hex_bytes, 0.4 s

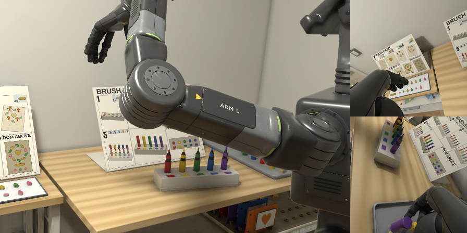R 427 461 1387, 0 100 0, -99 0 10, 6, tips 15 31 124, 15 61 125, 7 44 68, -10 40 60, -21 39 54. L -131 125 976, 0 100 0, 81 0 -58, 96, tips 15 12 123, 21 -106 124, 4 -106 125, -13 -107 122, -28 -104 102. Base. Camera 543, 2 25 97, 100 -8 0

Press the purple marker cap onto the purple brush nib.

9D9B6A5FC7E3800756FFF8008008008008008008018027D880180C7ED7FA8117E38007FC802800800800000800800800800800800800800800800800800800800800800800800
